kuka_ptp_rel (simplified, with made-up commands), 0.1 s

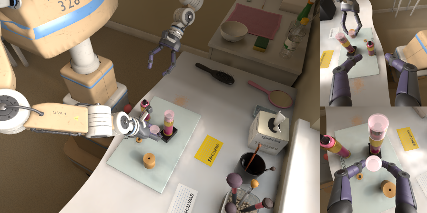R joints 55 37 -81 79 -40 -1 139, 450 -151 114, 22 57 -79, 94 -35 0, 31, tips 0 -24 145, 0 24 146. L joints 43 32 -51 92 -68 4 123, 350 60 212, -9 -78 -61, -99 11 1, 55, tips 0 36 146, 0 -36 146. Torso joints 606. Base. Camera 671 -538 839, -28 54 -79, 88 47 1

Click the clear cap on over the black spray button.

R: PTP_REL {A1 0.01, A2 0.62, A3 0.94, A4 6.19, A5 -1.48, A6 -3.97, A7 3.96}
R: GRIP(16.8)
L: PTP_REL {A1 0.07, A2 0.05, A3 0.04, A4 0.03, A5 -0.08, A6 0.06, A7 0.06}
